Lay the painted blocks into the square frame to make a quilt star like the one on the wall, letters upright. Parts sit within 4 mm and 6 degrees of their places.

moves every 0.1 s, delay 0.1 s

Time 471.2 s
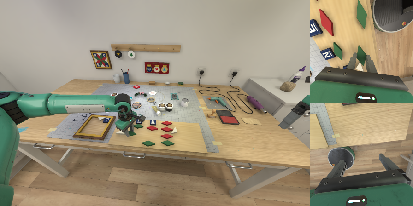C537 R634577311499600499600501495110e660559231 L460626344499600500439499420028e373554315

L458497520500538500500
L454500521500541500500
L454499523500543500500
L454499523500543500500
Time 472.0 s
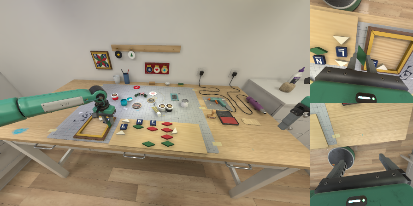C537 R634578311500600499600500495110e660559230 L423627365500600499405500531028e358556299

L457508521500540500500
L464510517500535500500
L472509514501528500500
L483507508501517501500
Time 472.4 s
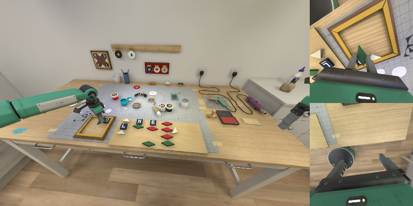C537 R634578311500600499600500495110e661559230 L407631373500600499433501574028e356559297

L491505504500508500500
L497502501500503500500
hold
hold
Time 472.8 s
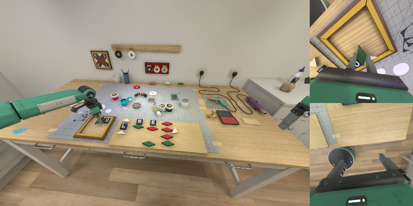C537 R634578311500600499600500495110e661559230 L405632374500600499439501579028e356559297

hold
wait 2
L501499498
hold
hold
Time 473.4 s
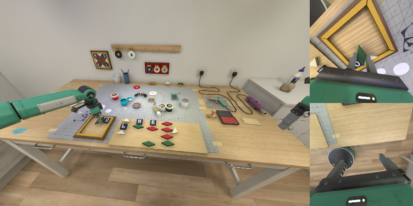C537 R634578311500600499600500495110e661559230 L405632374499600499438500579028e356559297

hold
L499503499
L499507499
L499508499
L499507500
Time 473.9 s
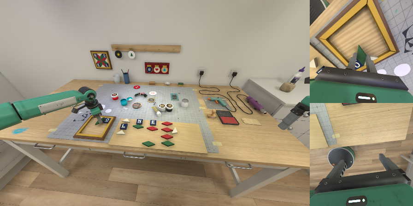C537 R634578311500600499600500495110e661559230 L405635374500600499438501579028e356560297

L500504501
L502502503
L502500503
L501499502
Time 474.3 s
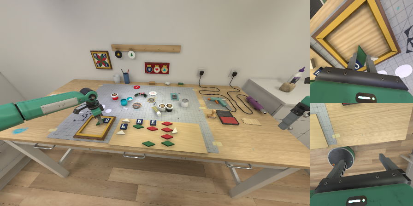C537 R634578311500600499600500495110e661559230 L406636375499600499439501579028e357561298

hold
hold
hold
L500499499500500500510
L500499500500500500508
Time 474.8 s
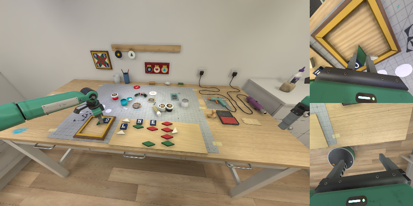C537 R634578311500600499600500495110e661559230 L406636376500600499438501579029e357561298

hold
hold
L500497498
L500491498
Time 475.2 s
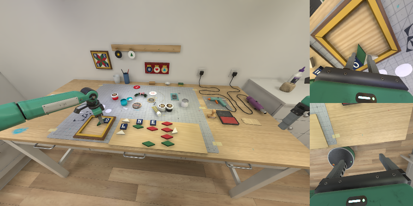C537 R634578311500600499600500495110e661559230 L406636376499600499438501579036e357561299

L506485498501501500500
Re500500503 L515479497e504490505
L529479494500503500500e509490511
L544482492500505500500e514491516
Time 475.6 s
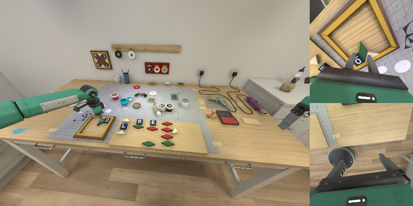C537 R634578311500600499600500495110e661559230 L411629375499600500439500580036e359557300

L557489490500506500500
L563494489500506500500
L566498489500507500500
L566500488500507500500
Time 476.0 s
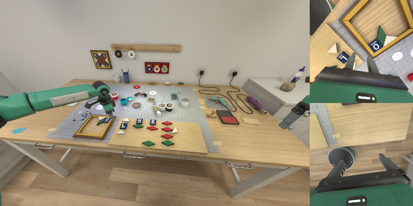C537 R634577311500600499600500495110e660559231 L435624371499600500447500585036e368555310

L567499488500507499500e538498531
L566499489500506499500e541497530
L566499488500506499500e545498529
L565500488500507500500
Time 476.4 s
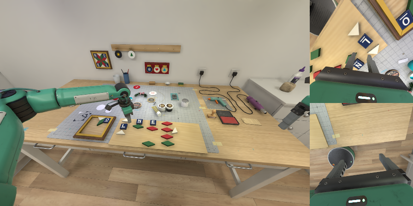C537 R634578311500600499600500495110e660559230 L464625366499600500456500590036e386555323

L565500489500507500500
L565502489500507499500
L564506489500507499500
L563509489500506500500
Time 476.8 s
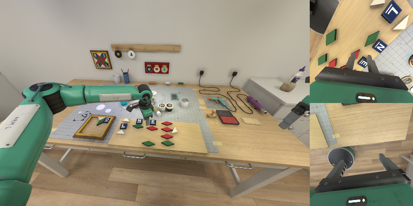C537 R634577311499600499600500495110e660559230 L493626361499600500465500594036e408556332

L558511490501506500500
L547511492501505499500
L531510494500503499500
L516507496
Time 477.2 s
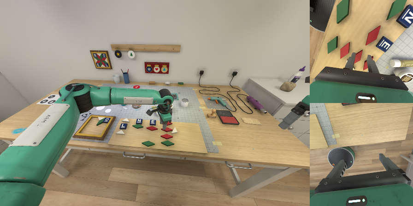C537 R634577311499600499600501495110e660559231 L516631357499600500473500596036e427560336

L506504498
hold
hold
hold
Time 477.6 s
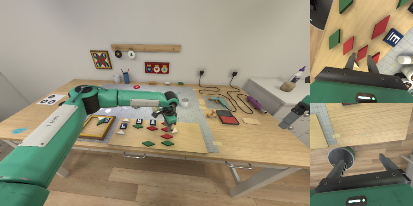C537 R634577311499600499600500495110e660559231 L519633356499600500473500596036e429560336

hold
hold
L498499499
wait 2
L499499499500501500500
hold
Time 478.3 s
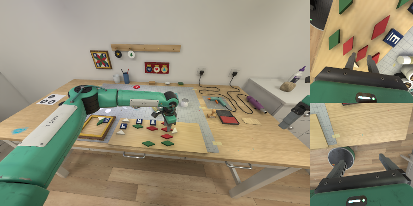C537 R634577311499600499600500495110e660559231 L519633356499600500473500596036e429560336

L499500499
L499503499
L499508499
L499509499
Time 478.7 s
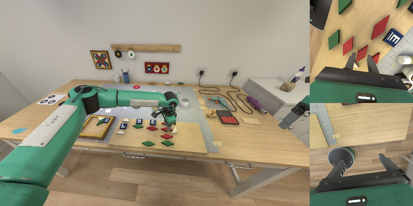C537 R634577311499600499600500495110e660559231 L519634356499600500474500597036e429562336

L499507500
L499503500
hold
L498499499501500500487
